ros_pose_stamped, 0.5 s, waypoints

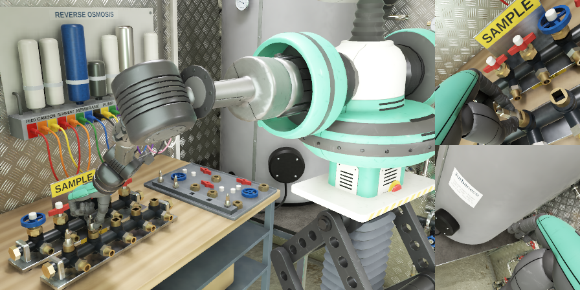R 262 -358 486, -1 1 -100, 88 -48 -1, 96, tips 15 -12 123, 21 106 124, 4 106 125, -13 107 122, -28 104 102. L 361 489 104, 6 6 -100, -92 -38 -8, 0, tips 16 -38 123, 17 -61 127, 6 -44 65, -10 -42 58, -22 -40 53. Base. Camera -505 753 597, 77 -56 -32, -58 -81 1
right_pose: {position: {x: 0.2624, y: -0.3579, z: 0.4855}, orientation: {x: -0.859, y: -0.512, z: 0.002, w: 0.005}}
right_gripper: {position: 0.0960}
right_thumb: {thumb_x: 0.0150, thumb_y: -0.0120, thumb_z: 0.1231}
right_index: {index_x: 0.0211, index_y: 0.1057, index_z: 0.1242}
right_middle: {middle_x: 0.0040, middle_y: 0.1063, middle_z: 0.1253}
right_ring: {ring_x: -0.0125, ring_y: 0.1067, ring_z: 0.1216}
right_little: {little_x: -0.0282, little_y: 0.1044, little_z: 0.1022}
left_pose: {position: {x: 0.3607, y: 0.4888, z: 0.1042}, orientation: {x: -0.832, y: 0.553, z: -0.007, w: 0.043}}
left_gripper: {position: 0.0000}
left_thumb: {thumb_x: 0.0162, thumb_y: -0.0385, thumb_z: 0.1235}
left_index: {index_x: 0.0170, index_y: -0.0607, index_z: 0.1268}
left_middle: {middle_x: 0.0064, middle_y: -0.0442, middle_z: 0.0651}
left_ring: {ring_x: -0.0101, ring_y: -0.0423, ring_z: 0.0581}
left_little: {little_x: -0.0219, little_y: -0.0404, little_z: 0.0531}
base: {forward: 0.0000, left: 0.0000, turn_left: 0.000}

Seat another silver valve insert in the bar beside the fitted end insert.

right_pose: {position: {x: 0.2642, y: -0.3550, z: 0.4860}, orientation: {x: -0.859, y: -0.512, z: 0.004, w: 0.004}}
left_pose: {position: {x: 0.3581, y: 0.4926, z: 0.0806}, orientation: {x: -0.833, y: 0.552, z: -0.001, w: 0.035}}
left_thumb: {thumb_x: 0.0178, thumb_y: -0.0574, thumb_z: 0.1165}
left_index: {index_x: 0.0202, index_y: -0.0343, index_z: 0.1167}
left_middle: {middle_x: 0.0064, middle_y: -0.0442, middle_z: 0.0671}
left_ring: {ring_x: -0.0101, ring_y: -0.0413, ring_z: 0.0592}
left_little: {little_x: -0.0209, little_y: -0.0404, little_z: 0.0541}
base: {forward: 0.0001, left: 0.0000, turn_left: 0.000}
